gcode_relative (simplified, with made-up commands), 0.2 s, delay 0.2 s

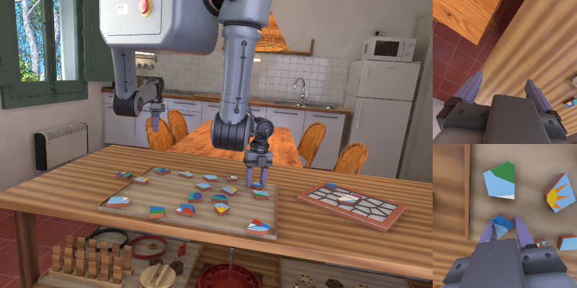R 361 -127 32, 0 0 -100, -79 61 0, 44. L 389 495 133, 0 0 -100, -57 -82 0, 94. Base. Camera -558 -682 423, 75 62 -23, 65 -76 7

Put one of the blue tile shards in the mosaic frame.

T1 G91 G1 X1.7 Y-3.8 Z15.1 A-0.1 B-0.1 C3.4 S40.5
